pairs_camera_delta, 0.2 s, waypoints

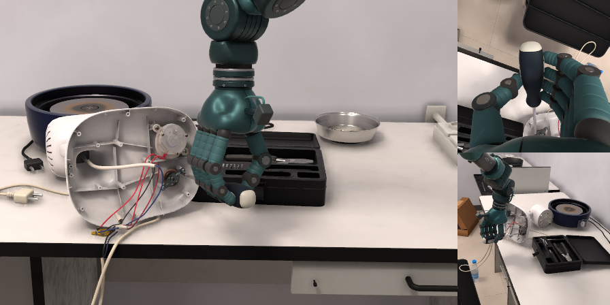R 4 51 1053, -2 99 16, -90 5 -43, 24, tips 0 -23 145, 35 18 146, 12 19 146, -12 18 146, -35 16 147. Camera 510, 2 -94 -33

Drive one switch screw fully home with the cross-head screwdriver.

position x=+1 y=-3 z=+0 rotation rx=+3.6 ry=+0.6 rz=-7.6 grip=-15 thumb thumb_x=+0 thumb_y=+27 thumb_z=-11 index index_x=+0 index_y=-12 index_z=-4 middle middle_x=+0 middle_y=-13 middle_z=-4 ring ring_x=+0 ring_y=-10 ring_z=-3 little little_x=+0 little_y=-10 little_z=-3
